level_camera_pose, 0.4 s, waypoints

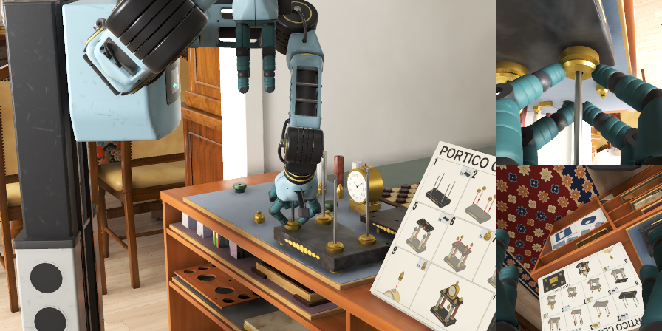R 8 180 1231, 0 100 0, 1 0 100, 112, tips 19 -66 131, 19 66 131, -19 66 131, -19 -66 131. L 78 522 1637, -8 79 61, -99 0 -12, 20, tips 18 18 130, 19 -19 131, -19 -5 126, -19 6 127. Base. Camera 603, -1 25 97, 100 2 0
R502545558500600500501500600112t500500500i500500500m500500500r500500500 L519631659492579561401500488020t500500500i500500500m500500500r500500500 B500500500

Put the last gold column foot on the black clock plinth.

L519631659493579561401500488005t500491497i503518493m500503499r500497499
